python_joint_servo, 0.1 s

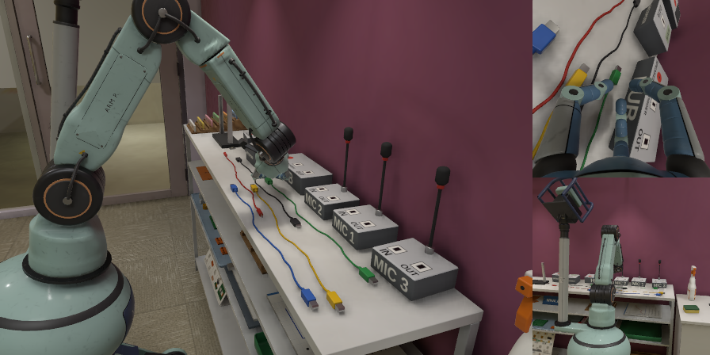R joints -1 15 119 80 52 -76, 447 205 55, 23 79 -58, 92 3 40, 28, tips 0 -22 147, 19 11 146, -19 11 146. Torso joints 156. Base. Camera 113 -781 424, 29 89 -35, 95 -31 0
arm.servo_j([-0.020, 0.261, 2.077, 1.404, 0.911, -1.325])
arm.gripper.move(0.028)
arm.move_thumb(0.000, -0.022, 0.147)
arm.move_index(0.019, 0.011, 0.146)
arm.move_middle(-0.019, 0.011, 0.146)
torso.move(0.156)
base.move(0.000, 0.000, 0.000)

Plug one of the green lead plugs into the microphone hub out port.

arm.servo_j([-0.070, 0.300, 2.060, 1.454, 0.872, -1.347])
